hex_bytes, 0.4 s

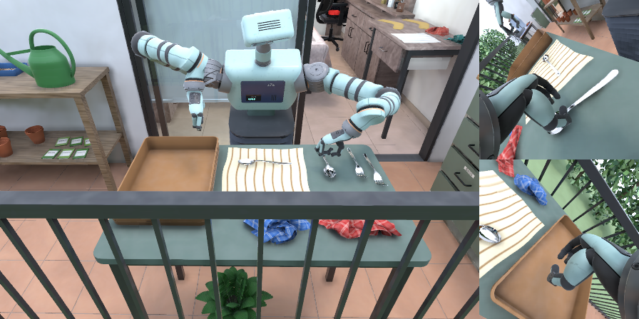R -139 496 862, 0 99 13, -3 13 -99, 7, tips 15 25 91, 15 54 92, 6 36 62. L 284 607 834, 0 100 0, 100 0 -3, 9, tips 14 -24 90, 14 -55 92, 5 -37 63. Base. Camera 1468, -1 59 81, 100 2 0

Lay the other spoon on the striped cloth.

800800800800800800E668008008008008008008008008008018028F4800800800E1C800800800800800800800800800800800800
